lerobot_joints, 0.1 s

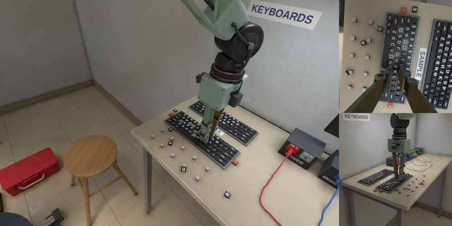R joints 26 64 64 0 51 -116, 928 -442 36, 0 0 -100, 100 0 0, 20. Torso joints 210. Base. Camera 506 -639 495, 56 52 -65, 73 -68 8
{"j1.pos": 26.2, "j2.pos": 64.2, "j3.pos": 64.3, "j4.pos": 0.1, "j5.pos": 51.4, "j6.pos": -116.1, "grip.pos": 12, "t1.pos": 210.3, "forward.pos": 0.0, "left.pos": 0.0, "turn_left.pos": 0.0}

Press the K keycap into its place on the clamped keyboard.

{"j1.pos": 26.2, "j2.pos": 64.1, "j3.pos": 64.5, "j4.pos": 0.0, "j5.pos": 51.3, "j6.pos": -116.1, "grip.pos": 17, "t1.pos": 210.2, "forward.pos": 0.0, "left.pos": 0.0, "turn_left.pos": 0.0}
